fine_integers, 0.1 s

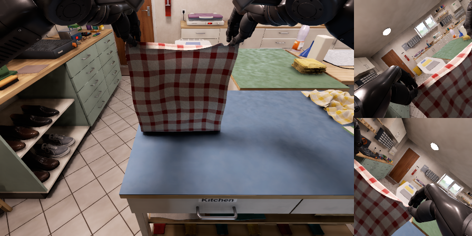R 610 -149 1223, 52 11 -85, 83 17 53, 0, tips 16 43 122, 21 57 125, 4 55 124, -13 52 122, -28 54 109. L 611 112 1222, 52 -11 -85, -83 17 -53, 0, tips 16 -43 122, 21 -56 125, 4 -56 124, -12 -52 122, -27 -54 109. Base. Head 0 32. Camera 135 0 1331, 79 0 -61, 0 -100 0
61047,-14929,122280,17182,21127,6045,0,1572,4343,12239,2126,5717,12490,426,5525,12416,-1271,5198,12172,-2798,5387,10946,61130,11189,122228,-17215,21182,-6077,0,1583,-4259,12217,2127,-5619,12496,394,-5638,12441,-1240,-5216,12156,-2724,-5433,10947,0,0,0,-17,5511

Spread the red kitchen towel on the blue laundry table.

59039,-14980,120432,17569,21593,5309,0,1669,4903,12026,2082,5169,12294,467,5449,12356,-1273,5239,12174,-2789,5431,10947,59153,11172,120318,-17478,21731,-5350,0,1601,-4844,12004,2080,-5049,12296,402,-5502,12377,-1241,-5257,12158,-2720,-5429,10948,-7,0,0,-17,5512
